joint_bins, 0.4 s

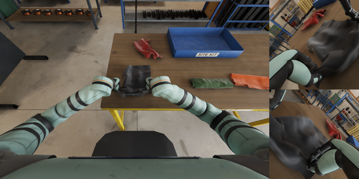R joints 32 30 -47 122 47 -111 94, 413 -75 43, 1 4 -100, 99 10 2, 0, tips 13 32 104, 17 44 105, 4 45 105. L joints 29 33 -44 123 48 -107 88, 412 97 43, 1 -3 -100, -99 13 -2, 1, tips 13 -32 103, 17 -45 104, 4 -46 104. Torso joints 303. Base. Head 0 55. Camera 98 0 556, 52 0 -86, 0 -100 0

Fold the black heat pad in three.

128 127 129 129 129 125 130 0 128 128 128 128 128 128 128 128 128 128 127 129 128 129 125 130 0 128 128 128 128 128 128 128 128 128 128 128 128 128 128 128
